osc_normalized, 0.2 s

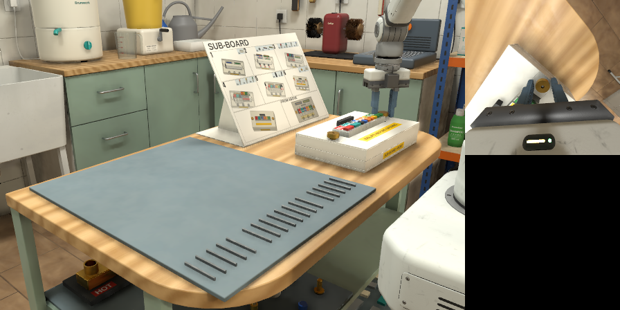R 451 -494 71, -1 0 -100, -70 -71 1, 35. Base. Camera -10 674 373, 62 -71 -34, -76 -65 -1

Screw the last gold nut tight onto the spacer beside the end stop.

[-0.001, 0.002, 0.001, 0.004, -0.002, 0.641, 0.36, 0.000, 0.000, 0.000]
